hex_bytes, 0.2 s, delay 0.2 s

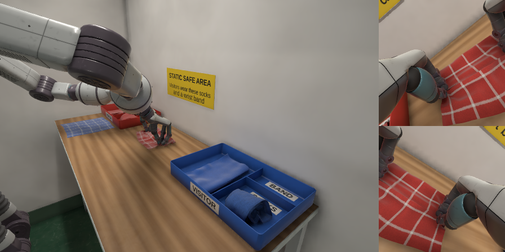R -142 456 965, 0 100 0, 84 0 54, 0, tips 21 47 154, 29 61 154, 5 60 154. L -237 456 1134, 0 100 0, -89 0 -46, 0, tips 20 -48 154, 30 -62 155, 5 -59 154. Base. Camera 477, 0 36 93, 100 -1 0

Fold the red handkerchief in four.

8097FB7908008037F1FFF80080080080080080080080080080780C784800800800FFF800800800800800800800800800800800800
